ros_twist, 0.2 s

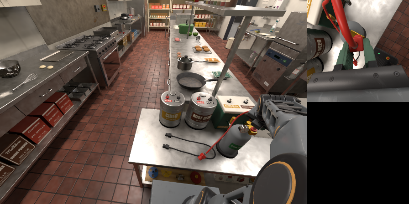R 378 -251 1125, 33 -45 -83, -81 -59 0, 24. Base. Camera 23 175 1528, 74 8 -67, 11 -99 0

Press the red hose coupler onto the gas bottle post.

twist: {linear: {x: 0.005, y: 0.001, z: -0.012}, angular: {x: 0.00, y: 0.00, z: 0.00}}
gripper: {position: 0.000}
cmd_vel: {linear: {x: 0.000, y: 0.000}, angular: {z: 0.00}}
